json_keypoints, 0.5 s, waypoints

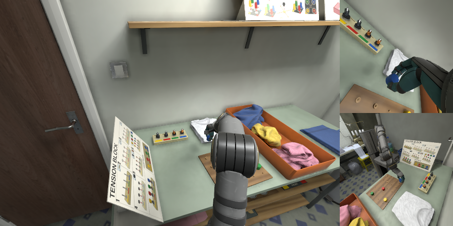R 530 -235 926, -1 0 -100, 98 -19 -1, 21, tips 13 23 104, 20 57 105, 5 57 105. Base. Camera 25 134 1482, 80 -22 -56, -27 -96 0
{"arm": {"points": [531.0, -234.8, 1045.8, 510.0, -231.5, 925.9, 550.3, -239.4, 925.7], "thumb": [12.6, 23.3, 104.4], "index": [19.9, 56.7, 104.9], "middle": [5.2, 57.3, 105.2]}, "base": [0.0, 0.0, 0.000]}

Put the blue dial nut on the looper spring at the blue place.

{"arm": {"points": [664.3, -92.3, 1046.1, 651.6, -94.8, 926.0, 677.9, -90.4, 926.1], "thumb": [14.0, 35.2, 101.1], "index": [19.3, 52.1, 104.1], "middle": [5.3, 51.6, 103.0]}}
